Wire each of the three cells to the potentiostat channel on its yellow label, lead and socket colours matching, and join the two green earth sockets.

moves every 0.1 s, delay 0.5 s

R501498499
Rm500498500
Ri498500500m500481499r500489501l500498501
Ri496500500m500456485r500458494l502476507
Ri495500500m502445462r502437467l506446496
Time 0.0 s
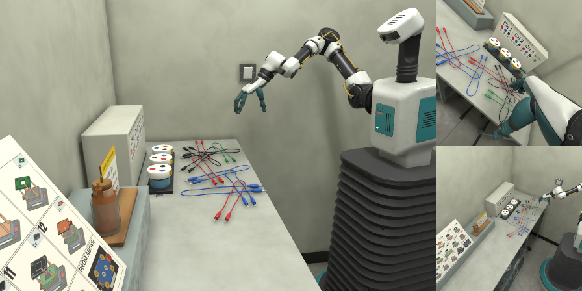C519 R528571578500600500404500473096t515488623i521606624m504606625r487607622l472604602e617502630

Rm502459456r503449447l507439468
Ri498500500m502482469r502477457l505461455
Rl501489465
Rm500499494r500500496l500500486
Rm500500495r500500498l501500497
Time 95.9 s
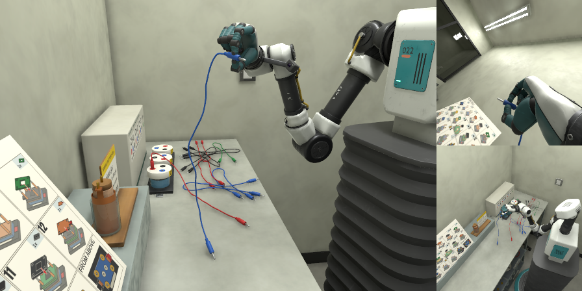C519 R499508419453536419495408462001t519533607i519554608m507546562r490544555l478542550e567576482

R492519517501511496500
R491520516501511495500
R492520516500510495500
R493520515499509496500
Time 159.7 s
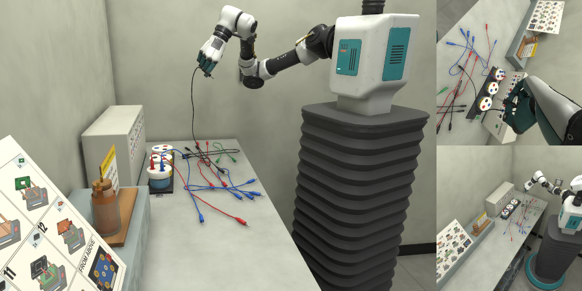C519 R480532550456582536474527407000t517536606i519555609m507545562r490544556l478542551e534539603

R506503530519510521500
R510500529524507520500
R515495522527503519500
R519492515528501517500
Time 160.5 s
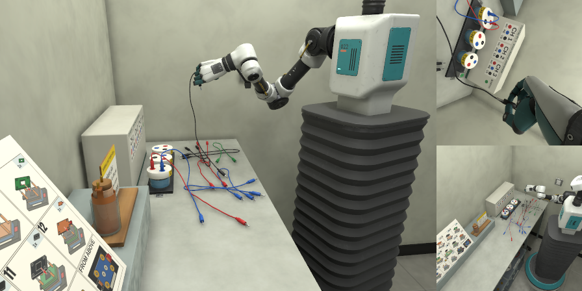C519 R473541572438535570429515431000t517536607i519555609m507545562r490544556l478542551e560561605

R509506482517491505500
R497515479506490500500
R485519479498489496500
R477520480495489494500
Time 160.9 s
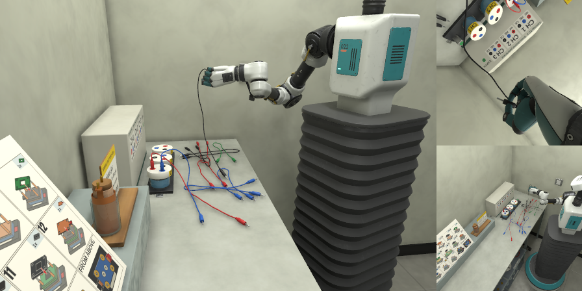C519 R483536577433487573426526438000t517536607i519555609m507545562r490544556l478542551e579559614

R473520483496489493500
R472520485498489493500
R470520486499488493500
R468520486499487493500
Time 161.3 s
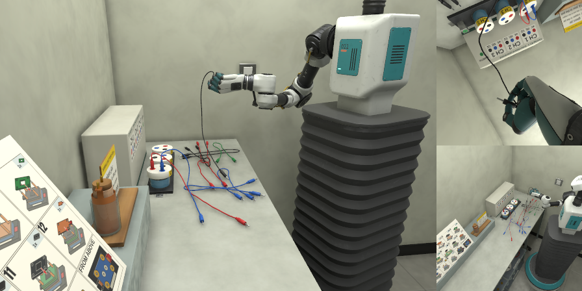C519 R486538571427469561432534435000t517536607i519555609m507545562r490544556l478542551e586561613

R466520487498485492500
R465520488496484491500
R465520489490485490500
R467520490485487490500
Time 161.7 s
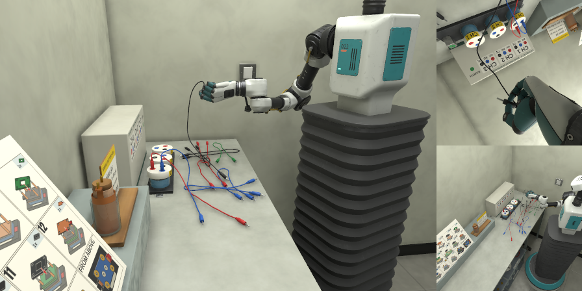C519 R473548564415480548448537423000t517536607i519555609m507545562r490544556l478542551e581563610

R468519490481490491500
R469519490479494492500
R470519491481497493500
R471519491485498494500
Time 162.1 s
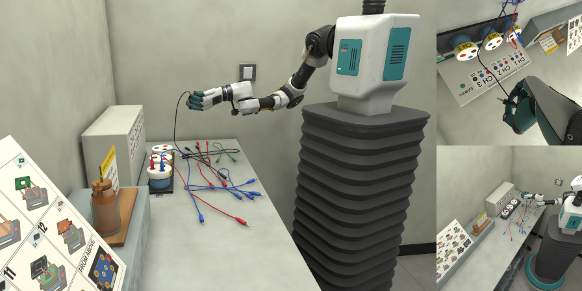C519 R461556559406490532466538414000t517536607i519555609m507545562r490544556l478542551e575560611

R472520489489498494500
R475520485493498494500
R480520479495497495500
R484520473495496495500
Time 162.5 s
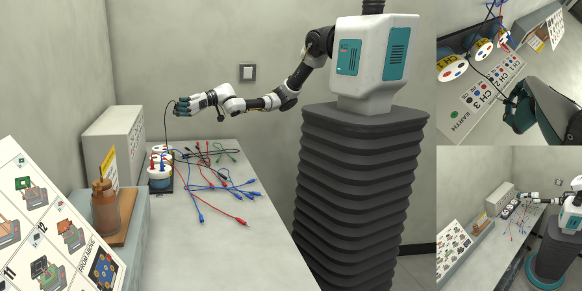C519 R447566556402508518483518403000t517536607i519555609m507545562r490544556l478542551e568564605

R490519469496496495500
R495518468496497495500
R499519471497498495500t503523485i505478483
R500519477498498496500t503519488i504481486m500500499r499500499
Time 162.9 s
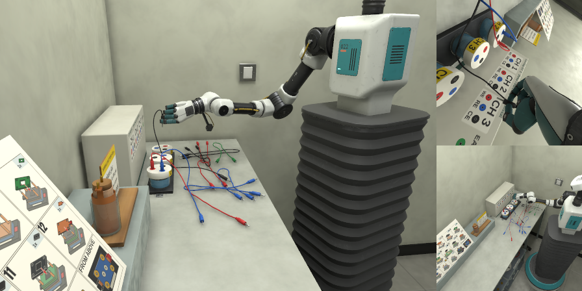C519 R435575551403519514487502401000t517536607i519555609m507545562r490544556l478542551e560569593

R501515486t502515492i503485490m500501498l500500499
R501510495t502512494i503487492m500501499
hold
Rt502512493m500499501l500500501
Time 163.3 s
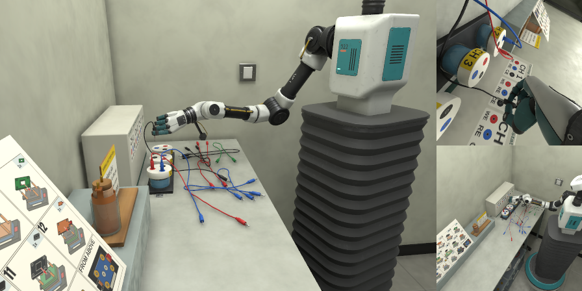C519 R429585537404527507492496400000t517536607i519555609m507545562r490544556l478542551e554573577

hold
hold
hold
hold
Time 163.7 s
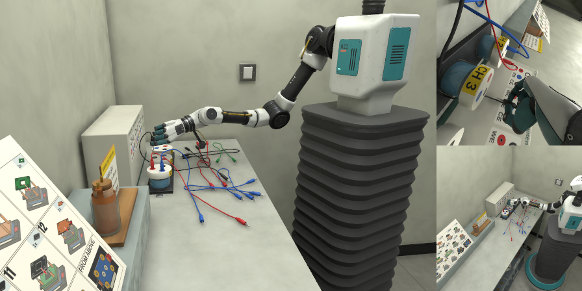C519 R429591533405530505493495400000t517536607i519555609m507546561r489544555l478542550e554574573

R502498500
hold
R502498500
hold
hold
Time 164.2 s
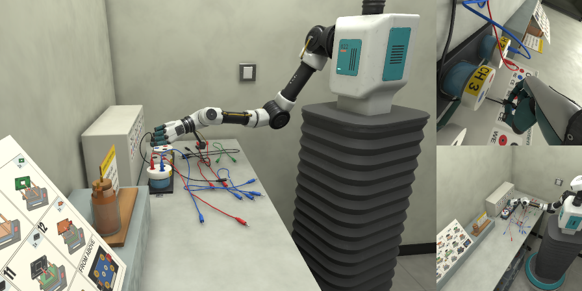C519 R429592533405530505493495400000t518535607i518555609m507545562r489544555l477542551e554574573

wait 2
R501500499
R502502498501500501500
R502503497
R503504497502500501500
R502503498502500502500
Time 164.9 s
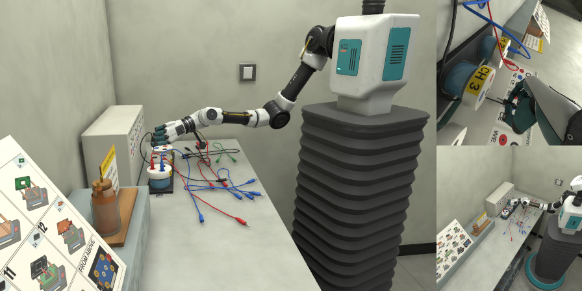C519 R429592533405530505493495400000t518535607i518555609m507545562r489544555l477542551e554574573

R502504498
R502503498501500502500
R502503498
R502503498501500501500
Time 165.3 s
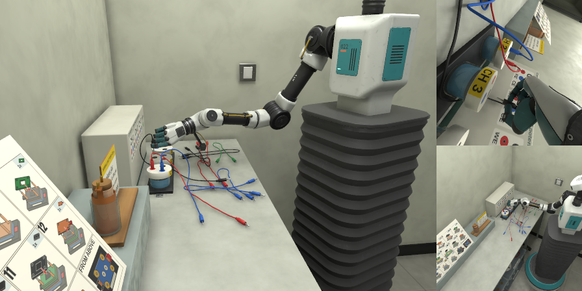C519 R430594532404529506493496400000t518535607i518555609m507545562r489544555l477542551e554575572

R502503499
R502503499
R501504499
R501503499
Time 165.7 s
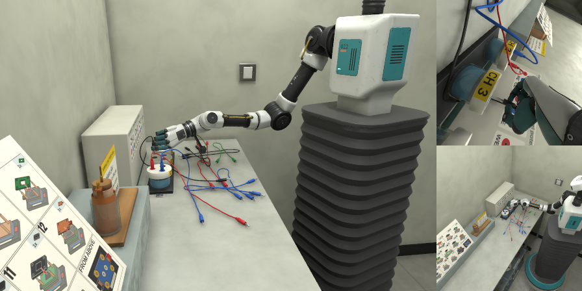C519 R430595532404526506493498400000t518535607i518555609m507545562r489544555l477542551e555575572

R501502500
R502501500
hold
hold
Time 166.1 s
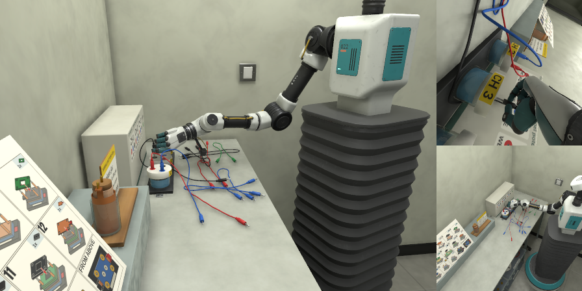C519 R430598532404526506493498400000t518535607i518555609m507545562r489544555l477542551e555575571

hold
R501500499
R501502499
R501504499
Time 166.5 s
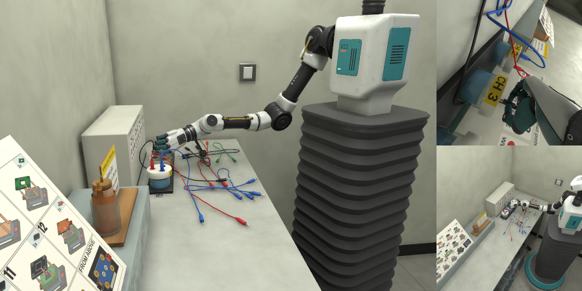C519 R430599532404526506493498400000t518535607i518555609m507545562r489544555l477542551e555575571

R501506499t502515492i504485490m500500501r500500501
R501507500t502517490i504483488
R502508500t503520488i504481486
R501506501t504522486i505479484
R501506501t505524484i506477482
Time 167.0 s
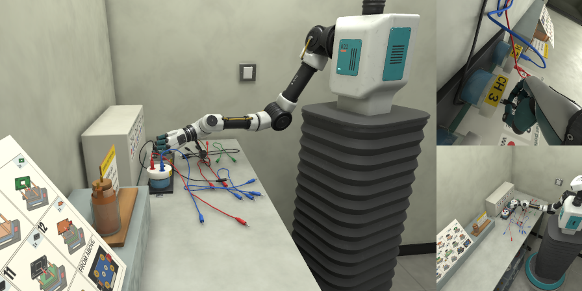C519 R430600532404525506493498400000t517535607i518555609m507545562r489544555l477542551e555575571

R502507502t505524483i506476480
R502508502
R502510502
R502511502
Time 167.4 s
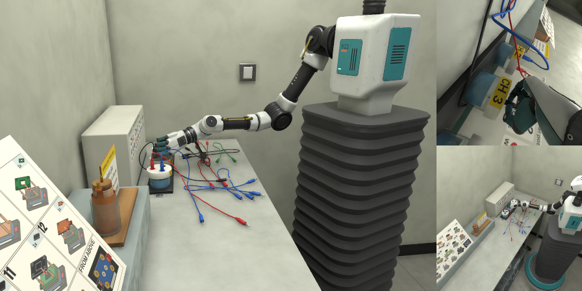C519 R430601532403525506493498400000t516536606i519555609m507545563r489544556l477542551e555575571

R502512502
R502513503
R502515503i506476481
R502516503
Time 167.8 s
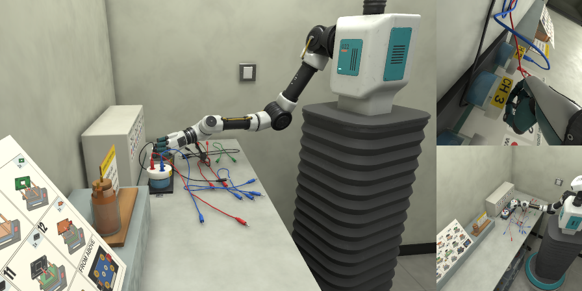C519 R430602532403525506493498400000t516536606i518556609m507545563r489544556l477542551e554575571

R499499499500500500500
hold
hold
R499498500
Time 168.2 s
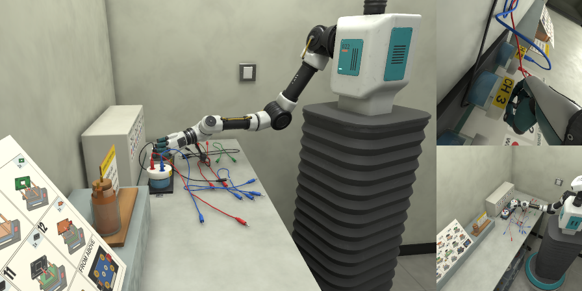C519 R430602532403524506493497400000t516537606i518556609m507545563r489544556l477542551e554575571

hold
hold
R501498499500500500500
hold
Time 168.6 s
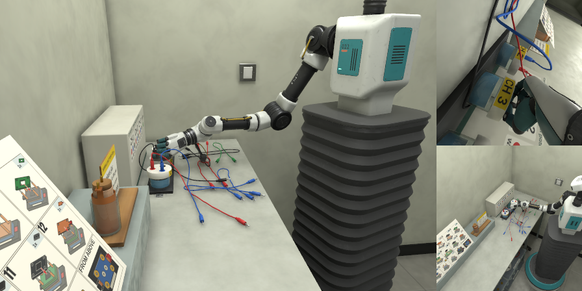C519 R430603532403525506493497400000t517537606i518556609m507545563r489544556l477542551e554575571

hold
hold
R501498499
hold
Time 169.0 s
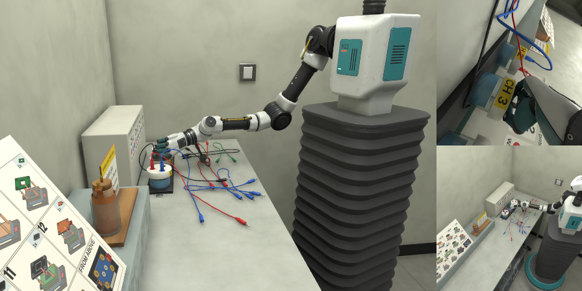C519 R430603532403525506493497400000t517537606i518556609m507545563r489544556l477542551e554575571

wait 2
Rt503522485i505478484
Rt501511494i502489494
Rt500499500i500500501
Rt500497500i500502500
Rt500496500i499504500
Rt500494500i499508499m500499504r500499502l500499501
Rt501495500i499508498m500498507r500498506l501498505
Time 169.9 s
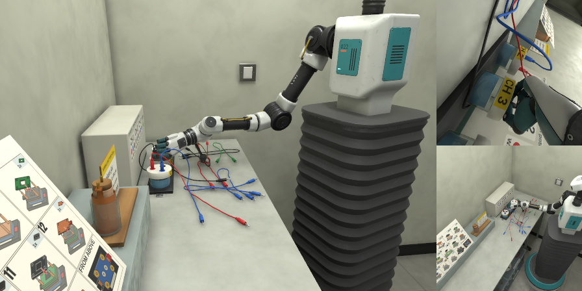C519 R430603532403525506493497400000t517536606i519556609m507545563r489544556l477542551e555575571

Rt501499500i500504499m500498507r500499504l502497505
Ri500500499m499500506r500498505l501499504
Rt500502500i500498500m499501505r500500503l500500503
Rl500500503
